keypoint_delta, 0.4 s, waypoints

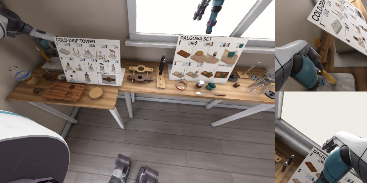R 294 172 489, -1 100 0, 1 0 100, 119, tips 21 -14 152, 30 130 154, 6 130 155. L -594 421 635, 1 100 1, -91 1 -41, 6, tips 21 -40 153, 24 -77 154, 9 -56 79. Base. Camera 553, 0 83 55, 100 0 0

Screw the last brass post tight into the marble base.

R499499500501500499500500499t500500500m500500500 L503500502503499507496500487t502485495i502514495m500500500 B500500500
